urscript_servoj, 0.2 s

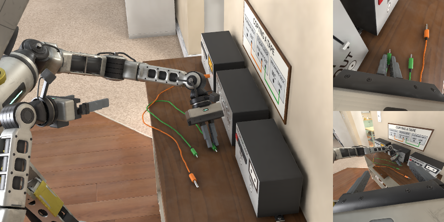R joints 57 40 -26 144 -102 68 10, 329 -22 333, 38 87 -31, 92 -33 21, 110. L joints 52 44 -48 64 -87 63 -54, 598 272 16, 37 -55 -75, -83 -55 0, 10. Torso joints 355. Camera 814 -1012 1005, -23 80 -55, 97 24 -5
servoj([0.9893, 0.7025, -0.4522, 2.5095, -1.7855, 1.1847, 0.1817]) # right
rq_move(0) # right
servoj([0.9134, 0.7723, -0.8358, 1.1174, -1.5106, 1.0994, -0.9506]) # left
rq_move(232) # left
set_torso([0.355])

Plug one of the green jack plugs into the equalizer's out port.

servoj([0.9895, 0.7028, -0.4517, 2.5105, -1.7854, 1.1849, 0.1825]) # right
servoj([0.9100, 0.7923, -0.8385, 1.1635, -1.5291, 1.0794, -0.8840]) # left
rq_move(253) # left
